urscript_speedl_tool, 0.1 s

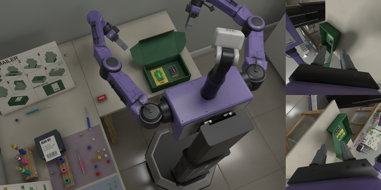R 256 1327 1001, -27 76 -60, -6 -63 -77, 45. L -98 1347 887, 68 63 -37, -24 67 70, 45. Base. Camera 2321, 0 91 40, 100 0 0

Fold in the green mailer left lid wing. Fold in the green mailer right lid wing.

speedl(in_tool([0.009, -0.002, 0.058, -0.07, 0.01, -0.04]), a=5) # right
rq_move(132) # right
speedl(in_tool([-0.001, 0.000, 0.066, 0.00, 0.00, 0.00]), a=5) # left
rq_move(133) # left
set_base([0.000, 0.000, 0.00])
